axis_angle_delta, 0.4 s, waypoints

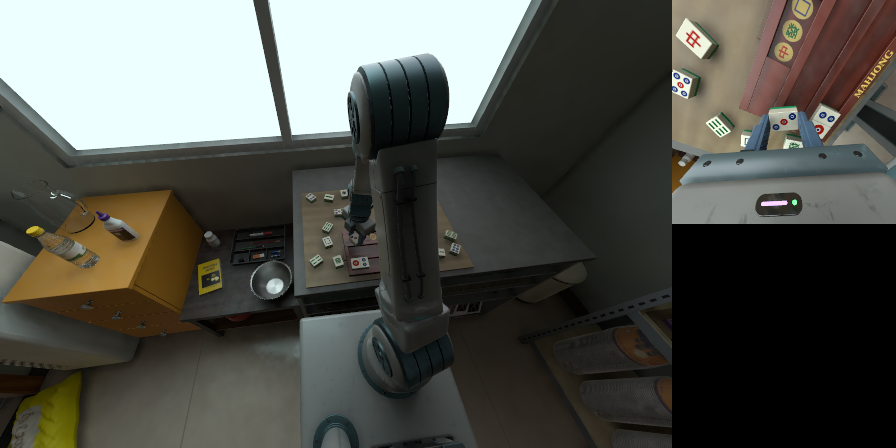R 430 25 81, 0 1 -100, -85 -52 -1, 39. Base. Camera -2 142 735, 61 -7 -79, -11 -99 0

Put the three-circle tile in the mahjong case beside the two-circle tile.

position: -6.8 -5.0 -1.1; rotation: -0.01 0.00 -1.00 27.5; gripper: 2.9
base: 0.0 0.0 0.0
